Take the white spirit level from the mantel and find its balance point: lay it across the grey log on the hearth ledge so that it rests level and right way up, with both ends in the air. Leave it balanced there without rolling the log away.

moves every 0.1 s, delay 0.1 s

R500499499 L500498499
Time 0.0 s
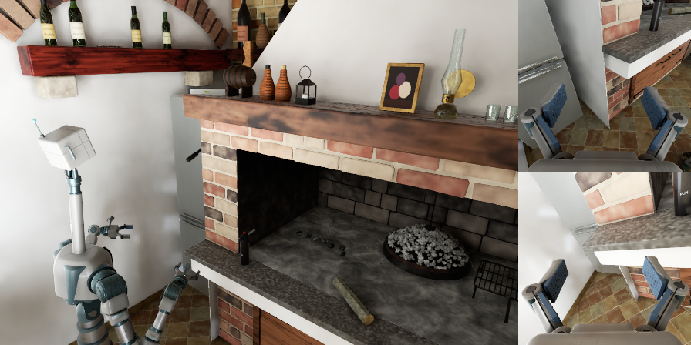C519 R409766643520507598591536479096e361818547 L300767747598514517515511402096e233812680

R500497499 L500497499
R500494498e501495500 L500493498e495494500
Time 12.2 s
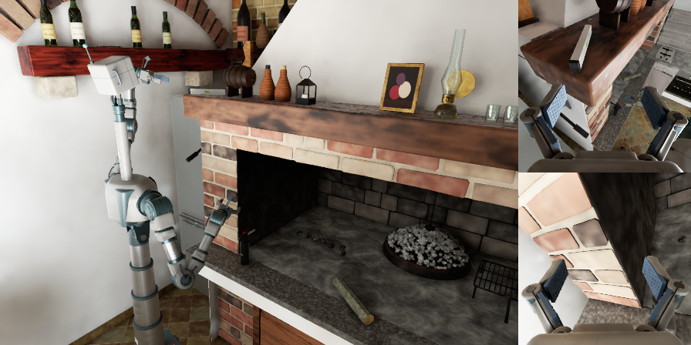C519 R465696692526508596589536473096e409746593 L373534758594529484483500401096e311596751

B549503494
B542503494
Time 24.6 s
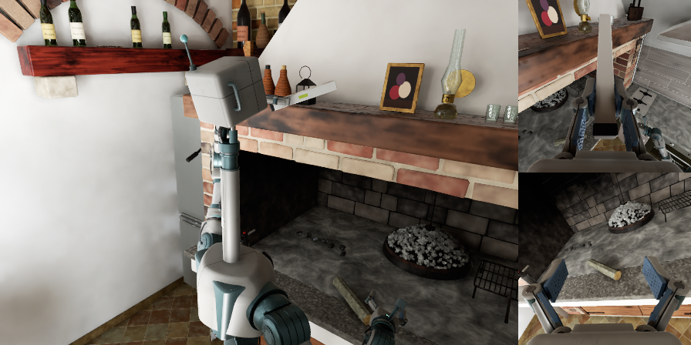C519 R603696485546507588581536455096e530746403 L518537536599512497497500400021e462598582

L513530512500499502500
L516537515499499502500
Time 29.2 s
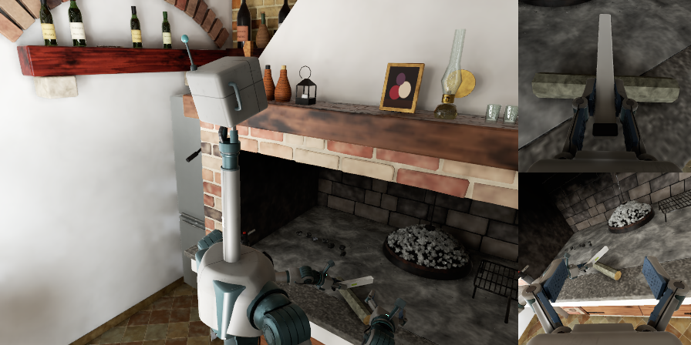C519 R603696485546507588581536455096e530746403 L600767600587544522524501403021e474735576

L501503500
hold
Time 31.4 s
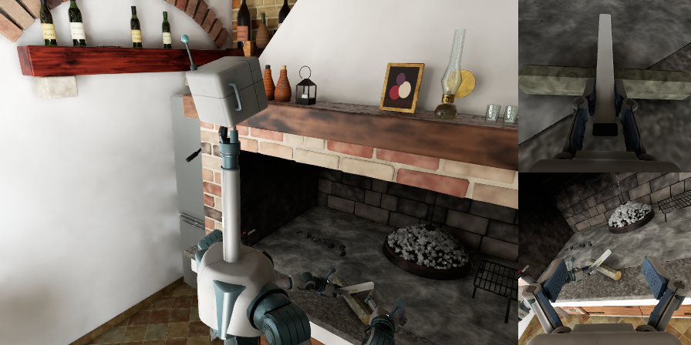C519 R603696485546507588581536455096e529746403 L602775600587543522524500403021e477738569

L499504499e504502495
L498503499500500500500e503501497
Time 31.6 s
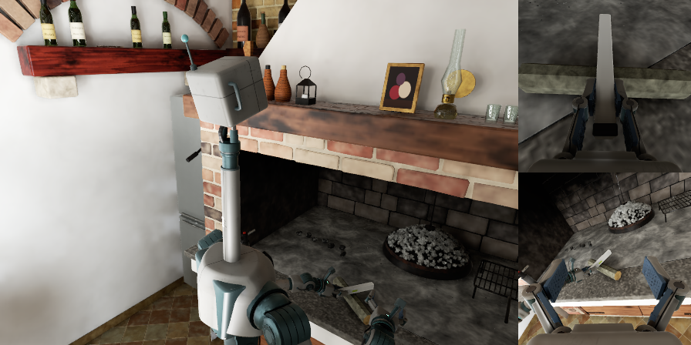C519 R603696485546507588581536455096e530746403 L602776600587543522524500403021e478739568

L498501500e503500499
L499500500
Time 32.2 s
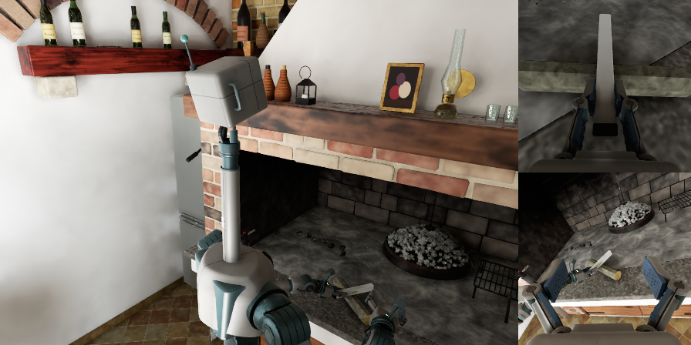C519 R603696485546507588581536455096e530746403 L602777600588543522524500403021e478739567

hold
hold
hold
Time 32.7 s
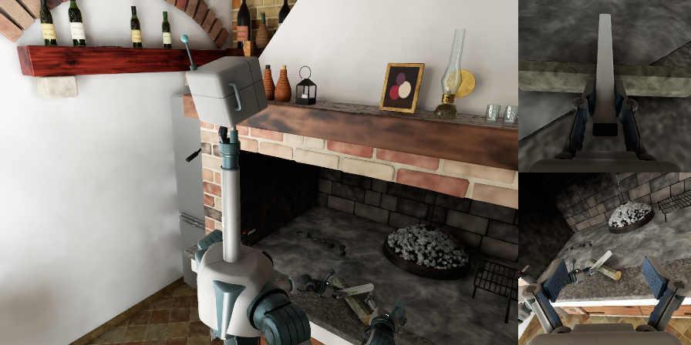C519 R603696485546507588581536455096e530746403 L602777600587544522524500403025e478739567

hold
hold
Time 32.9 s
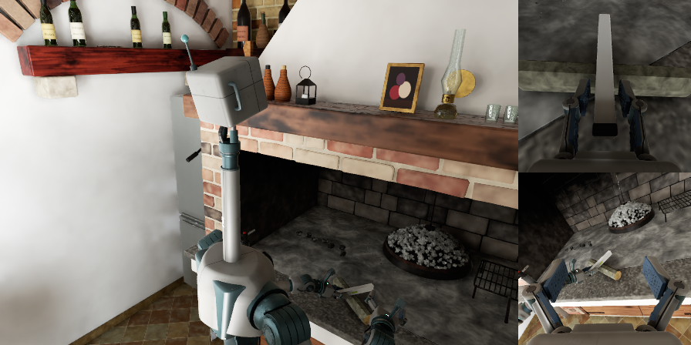C519 R603696485546507588581536455096e530746403 L602777600587544522524500403045e478739567

L498496499500500500525
L493491498
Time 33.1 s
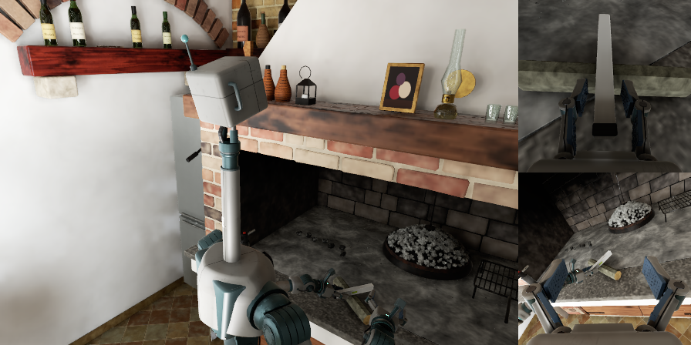C519 R603696485546507588581536455096e530746403 L602777600587544522524500403053e478739567

L488485497
L482479495
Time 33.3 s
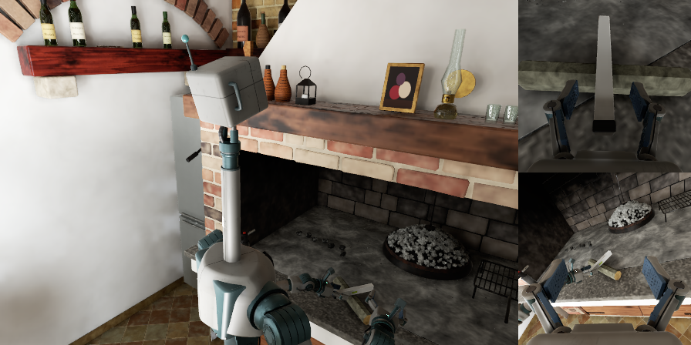C519 R603696485546507588581537455096e530746403 L599774599587544522524500403070e475740567

L478474492
L475469490500501501500
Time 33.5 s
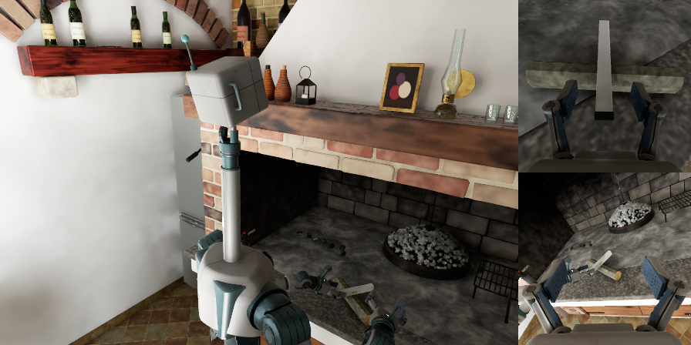C519 R603696485546507589581536455096e530746403 L595769598587544522524500403070e469742567

L473465488499501501500
L471463486499501501500
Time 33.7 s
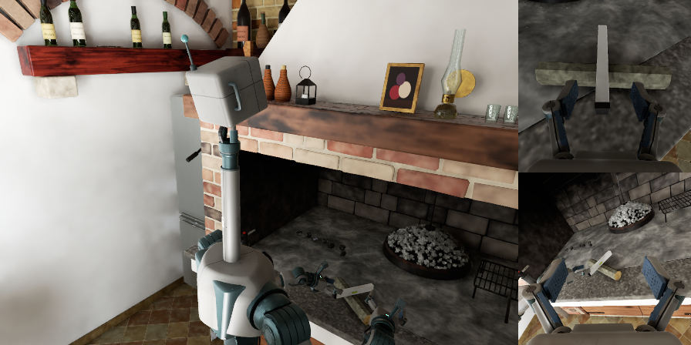C519 R603696485546507589581536455096e530746403 L589761596587545521523500403070e463743567

L472465485499501502500
L476469487e482498505
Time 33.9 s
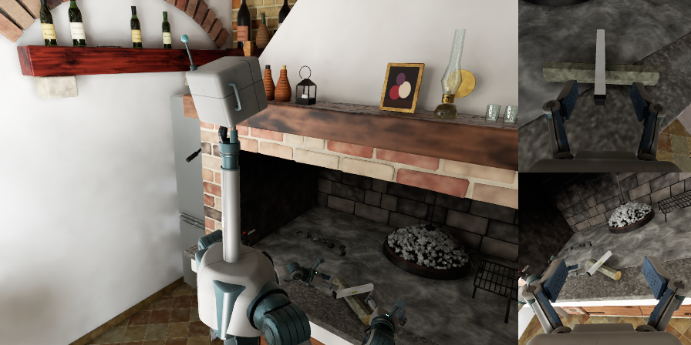C519 R603696485546507589581536455096e530746403 L582754593586546520523500403070e458743567

L481475490e486497506
L487483493e491498504
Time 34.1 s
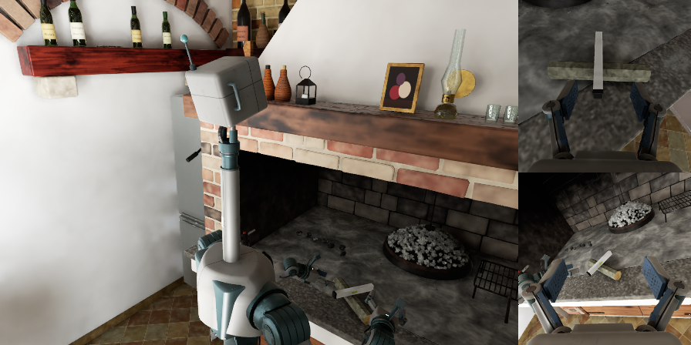C519 R603696485546507589581536455096e530746403 L578748591586547520523500403070e455742569

L492490496500500501500e496499502
L496495498e500499501
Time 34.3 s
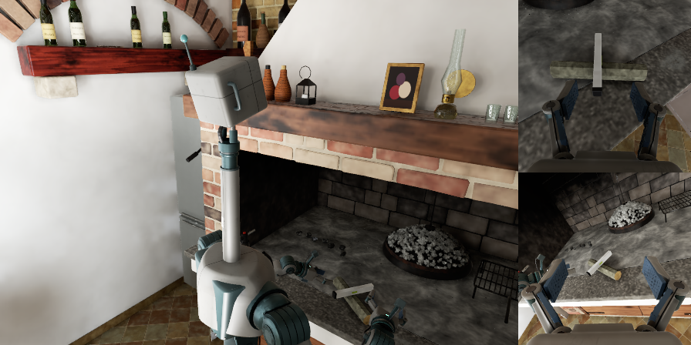C519 R603696485546507588581536455096e530746403 L576746590586547520523500403070e453742569

Le501500501
hold
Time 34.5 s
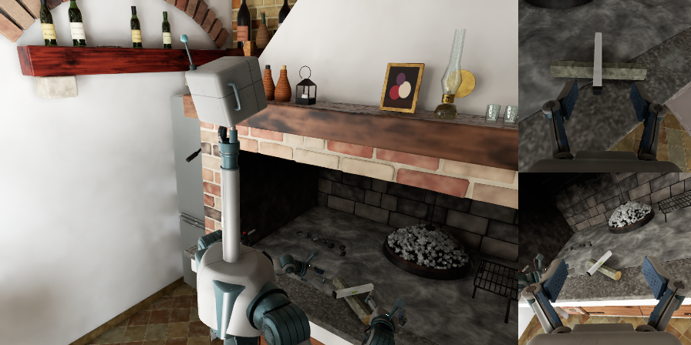C519 R603696485546507588581536455096e530746403 L576746590586547520523500403070e453742569

hold
hold
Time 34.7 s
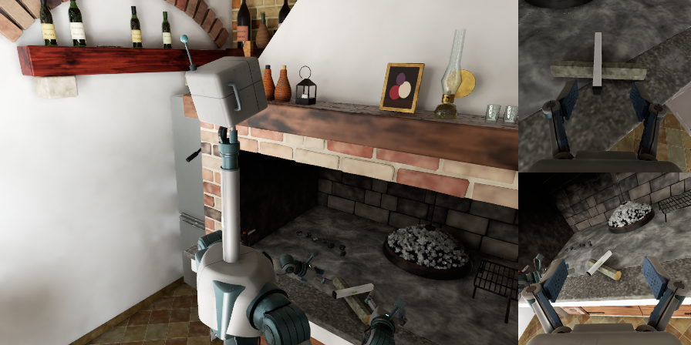C519 R603696485546507588581536455096e530746403 L576746590586547520523500403070e453742569

hold
L499499500
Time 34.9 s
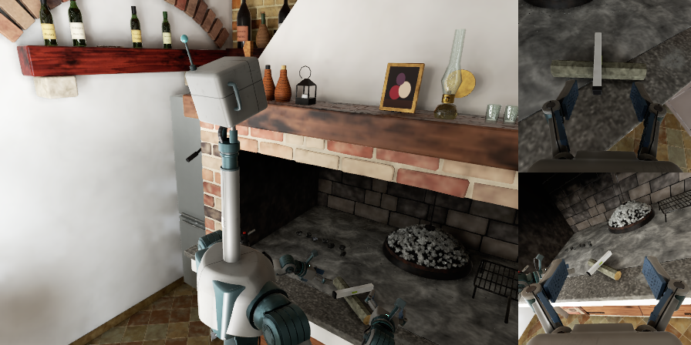C519 R603696485546507588581536455096e530746403 L576746590586547520523500403070e453742569

hold
hold
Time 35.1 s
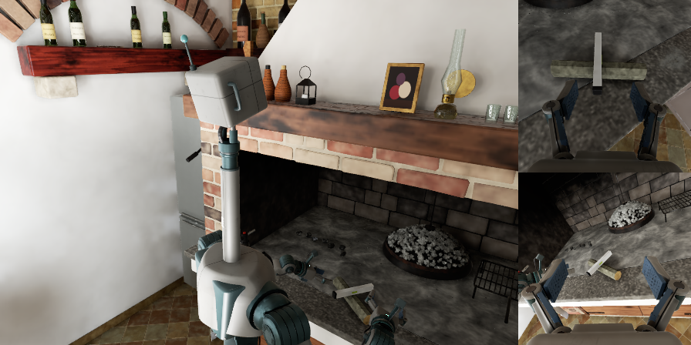C519 R603696485546507588581536455096e530746403 L576746590586547520523500403070e453742569

L499498500
hold
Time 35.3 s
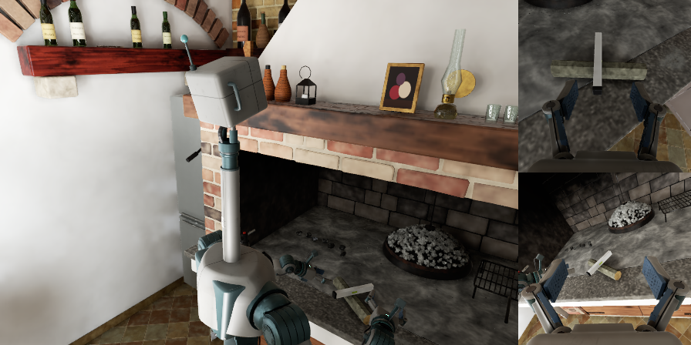C519 R603696485546507588581536455096e530746403 L576746590586547520523500403070e453742569

done
